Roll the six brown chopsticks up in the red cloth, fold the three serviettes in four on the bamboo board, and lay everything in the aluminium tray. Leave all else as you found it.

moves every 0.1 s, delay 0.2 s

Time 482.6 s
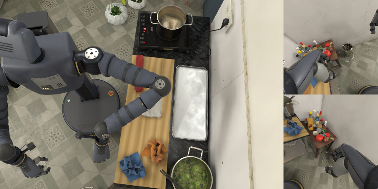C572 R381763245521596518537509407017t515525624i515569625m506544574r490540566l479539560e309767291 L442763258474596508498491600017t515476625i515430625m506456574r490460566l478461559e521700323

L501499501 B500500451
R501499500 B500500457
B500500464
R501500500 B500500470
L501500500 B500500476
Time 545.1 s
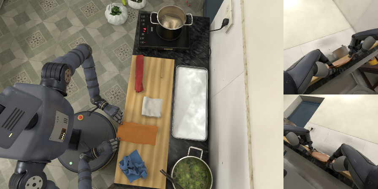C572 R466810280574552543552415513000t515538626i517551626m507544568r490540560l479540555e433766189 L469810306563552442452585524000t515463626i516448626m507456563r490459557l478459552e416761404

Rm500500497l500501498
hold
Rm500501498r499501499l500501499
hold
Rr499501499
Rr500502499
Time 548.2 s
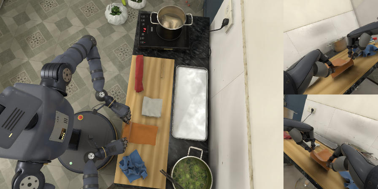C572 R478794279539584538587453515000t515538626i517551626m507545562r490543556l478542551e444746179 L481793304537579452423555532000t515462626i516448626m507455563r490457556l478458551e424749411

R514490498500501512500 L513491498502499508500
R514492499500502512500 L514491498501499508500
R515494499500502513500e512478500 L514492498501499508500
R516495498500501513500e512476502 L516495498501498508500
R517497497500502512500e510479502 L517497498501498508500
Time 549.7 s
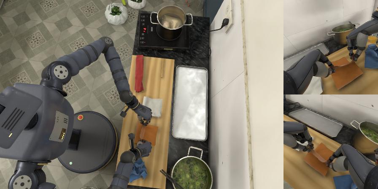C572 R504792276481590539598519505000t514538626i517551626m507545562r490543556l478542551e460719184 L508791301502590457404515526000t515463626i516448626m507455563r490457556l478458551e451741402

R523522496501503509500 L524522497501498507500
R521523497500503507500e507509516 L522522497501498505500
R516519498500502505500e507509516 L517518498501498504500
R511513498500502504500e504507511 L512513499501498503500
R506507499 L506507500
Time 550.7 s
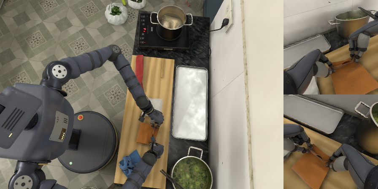C572 R519806274466584543593538500000t514538626i517551626m507545562r490543556l478542551e466724196 L523805299491591459402500521000t514463626i516448626m507455563r490457556l478458551e462742391

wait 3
L500500500500500499500
R500500499500500496500t502512497i501491497m500500501r500499501 L500500500499500497500t501489496i502511496m500500501r500500501l500500501
R500500500500500492500t501504498i499500499m500499505r500500503l501498503 L500499499498500494500t501496498i500502499m500501505r500501504l501501503
R499500500500500491500t501496499i498511501m500499507r500498505l500499505 L500499499498500492500t500504499i499493500m500501510r500502509l501502507
R499500500500500491500t501493499i498512500m500497509r500498508l501498507 L500499499498500492500t501506499i499489500r500502507l500502504
R500500501500500491500t501493499i498514500m500499507 L501499499499500492500t501507499i499489499m500500506
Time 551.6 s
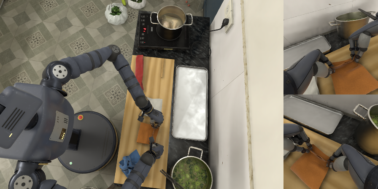C572 R519806274470585542594534500000t514538626i517551626m507545563r490543556l478542551e465724194 L523805299494591458402503521000t515463626i516448626m507455563r490457557l478458551e461744391

R500500501500500491500t500495499i499507498r500499505l501499503e496503494 L501499499498500492500t500504500i499494500r500500502l500500502
R499500500500500491500t500499500i500502499r500500502 L501500499498500492500m500500502r500500502l501501502
R500500501500500491500l500500501 L501500500498500492500l501500502
R501500501500500493500 L502499499499500494500i500501500l500500502
R503499499500500496500 L503500499499500496500
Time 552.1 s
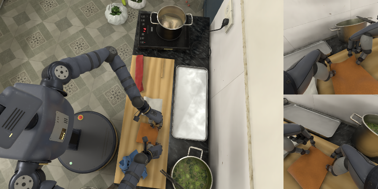C572 R519806274486590542599516500007t515531624i515563625m507543574r490540566l479539559e463726191 L524805298509589455404520521008t515469624i515437625m507456574r490460565l479461558e456749392

R506499499500500496500 L507500498499500497500
R508500499500500495500 L508501498499500496500e501503496
R508500499500500495500 L509500499499500495500
R507499498500500495500 L508500499499499496500
R507499498500500495500 L508500498499499496500
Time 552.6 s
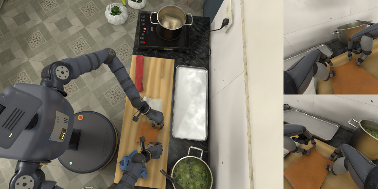C572 R522806274494591542600506500006t515531625i515563625m507543574r490541566l479539560e462729190 L527805298515587453406527521007t515469625i515438625m507456574r490460566l478461560e454753391

R508500499500500495500 L509499498499500495500
R507500499500500495500 L507500499499500496500
R504498500 L505499499
R501492497e501492497 L503494498500500501500
R499483493500500501500 L502487496501501504500
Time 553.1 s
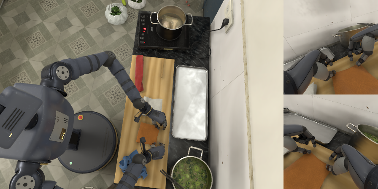C572 R526806273503591542600496500006t515531625i515563625m507543574r490541566l479539560e460732190 L532805297523584452409536520007t515469625i515438625m507456574r490460566l478461560e453756389

R497474488500500503500 L501480494502501508500
R496471486500500504500 L500478493503501509500
R497480490 L499485496502501506500
R498493496 L499495499
hold
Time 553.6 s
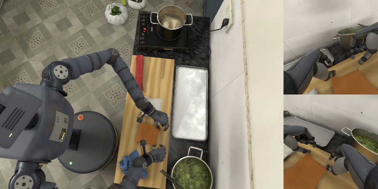C572 R526796269501591542600499500006t515532625i515563625m507543574r490541566l479539560e460724185 L533797294515587454406527521007t515469625i515438625m507456574r490460566l478461560e460747389

hold
R492491490500500501500t500495500i500504500 L493492494502501504500t500504500i500496500
R483482479499499502500t500493500i500507500e489479480 L485485489503501507500t500507500i500493500
R477478473499499503500 L479483486504502508500t500506500
R476480473499499503500 L476486485504502508500e511487496
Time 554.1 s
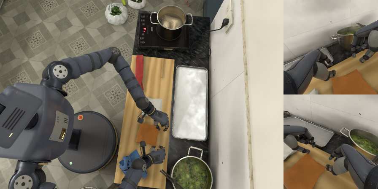C572 R524793267500591542600500500008t515531625i516563625m507543574r490541566l479539560e459721182 L531795293511589455405523522008t515470625i515437625m507456574r490460566l478461560e462745389

R476481474498499502500 L477486485504502507500e511488494
R476482474498498502500 L477487485504501507500
R476482473498498503500 L477487485504501508500
R476482473 L476489484503502508500
R475484473498499503500 L477494483503502507500
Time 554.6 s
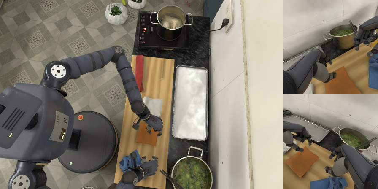C572 R511782252496592539600504502017t515525625i516570625m507543574r490541566l479539560e447710168 L519787286497592461404508526017t515476625i515431625m507456575r490460566l478461560e467739387

R474488473498499503500 L477500482504502507500
R472491473498499503500e467490482 L477504481504502508500
R471494473499499504500e465492483 L478506480504502508500
R471495473499499504500e464495485 L478506480504501507500
R472496474498500503500 L478506480504501507500
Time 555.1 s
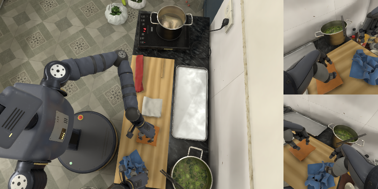C572 R497774237491593536600508503017t515525625i516570625m507543574r490541566l479539560e430703157 L506785277483593467405493529017t515476625i515431625m507456575r490460566l478461560e472738379

R477497479498500502500 L482505484503501506500
R483498485499500502500 L487504489502501504500
R492499493 L493502494501501502500
hold
hold
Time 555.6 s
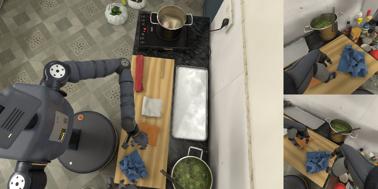C572 R484772225487593534599513503017t515525625i516570625m507543574r490541566l479539560e412703150 L495788268472592474407480530017t515476625i515431625m507456575r490460566l478461560e476740369

R500500500 L501500501
hold
L500500500
hold
hold
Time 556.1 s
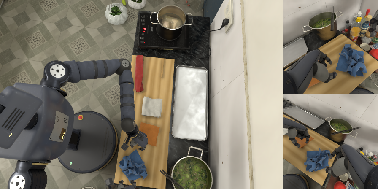C572 R483772224486593534599514503017t515525625i516570625m507543574r490541566l479539560e412703150 L495788267471592474407479530017t515476625i515431625m507456575r490460566l478461560e476740369

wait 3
L498505498501500500500e502499497
L496511495502500500500
L495517491503501499500
L493522489505501499500
L492524488505501498500
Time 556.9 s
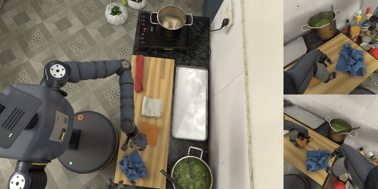C572 R483772224486593534599514503017t515525625i516570625m507543574r490541566l479539560e412703150 L494791266471593475407479530017t515476625i515431625m507456575r490460566l478461560e477741367

L492524489505501498500
L493520491504501498500
L495514494503501499500
L497510497
L499509499
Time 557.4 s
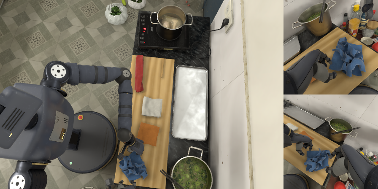C572 R483772224486593534599514503017t515525625i516570625m507543574r490541566l479539560e411703150 L490803261473595484407479530017t515476625i515431625m507456575r490460566l478461560e476746358

L499508499e500501499
L499507499
L500504500
hold
hold
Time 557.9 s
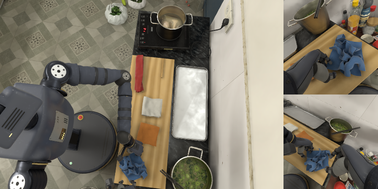C572 R483772224486593534599514503017t515525625i516570625m507543574r490541566l479539560e411703150 L489807260473595485407479531017t515476625i515431625m507456575r490460566l478461560e476748356

L497502503
L495502506
L492502509i499498501
L491502512
L490502514
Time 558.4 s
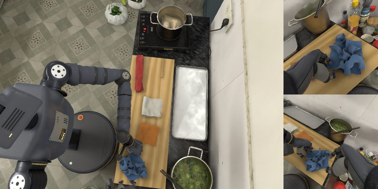C572 R483772224486593534599514503017t515525625i516570625m507543574r490541566l479539560e411703150 L488808261474595485407479531016t515476625i516432625m507456575r490460566l478461560e475748357

L490502514i499498500
L490503514500499500500
L490503514
L490503514
L490503514500499501500i499499500
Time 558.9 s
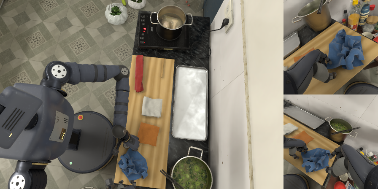C572 R483772224486593534599514503017t515525625i516570625m507543574r490541566l479539560e411703150 L483807267475595484407481530017t515476625i515431626m507456575r490460566l478461560e473749363

L490503514499498500500
L489503514
L489503514499499500500e494499514
L489503514499499500500
L489502514
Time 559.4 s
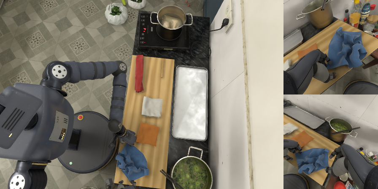C572 R483772224486593534599513503017t515525625i516570625m507543574r490541566l479539560e411703150 L479808274476595482406482529017t515476625i515431625m507456575r490460566l478461560e470750371

L489502514500499501500
L489503513i500499500
L490503513
L491503511
L493502508
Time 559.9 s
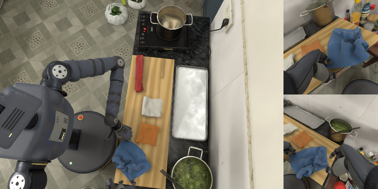C572 R483772224486593534599514503017t515525625i516570625m507543574r490541566l479539560e412703150 L474808280477595480405483528018t515476625i515430625m507456575r490460566l478461560e467750378

L495502505
Li499500500
hold
hold
Li500501500
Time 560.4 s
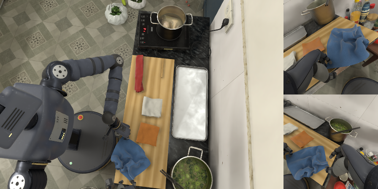C572 R483772224486593534599514503017t515525625i516570625m507543574r490541566l479539560e412703150 L471808283477595480405483528018t515476625i515430625m507456575r490460566l478461560e465750381

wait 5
R495505498500499498500
R489512496499498495500
R482519493499497491500 L499502501500500500500
R477524492499497488500
R475525492499497487500 Li500500501
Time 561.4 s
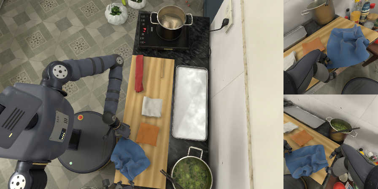C572 R480776223490594533600508505017t515525625i516570625m507543574r490541566l479539560e408705150 L471808283477595480405483528017t515476625i515431625m507456575r490460566l478461560e465750381

R476524493499497488500
R480521495499497488500
R483517498499497488500
R486514500499497488500
R487513501499498488500
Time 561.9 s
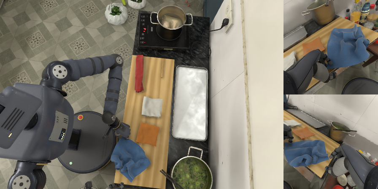C572 R469788219510594531598486510017t515525625i516570625m507543574r490541566l479539560e393710148 L471808283477595480405483528017t515476625i515431626m507456574r490460566l478461560e464750381

R487513502499498488500
R487513503499498487500
R486513503499498486500 Li499499500
R486514504499497486500e506512502
R486514505499497485500
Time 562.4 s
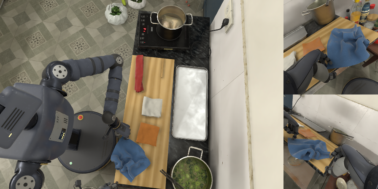C572 R462795220530590530592464515017t515525625i516570625m507543574r490541566l479539560e390712148 L471808283477595480405483528017t515476625i515431626m507456574r490460566l478461560e464750381

R486514507500498485500 Li500499500
R488513508501499486500e514523504 Li500499499
R488513510502499486500
R487513511502499486500
R488514511502499486500
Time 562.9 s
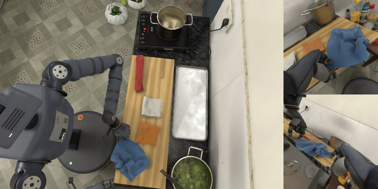C572 R455802223552579532579441517017t515525625i516570625m507543574r490541566l479539560e396721149 L471808283477595480405483528017t515476625i515431625m507456575r490460566l478461560e465750381

R488514511501499486500 Li499499501
R488514511501500486500
R489513510502500488500
R491510508501499490500
R495507505501500493500
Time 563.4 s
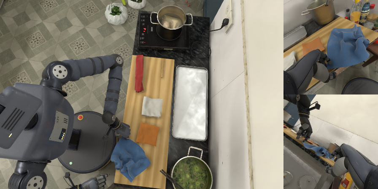C572 R449809229571562535560422516017t515525625i516570625m507543574r490541566l479539560e403738155 L471808283477595480405483528017t515476625i515431625m507456574r490460566l478461560e464750381

R498504502
R499501501500500500500 Li500498500
hold
hold
hold
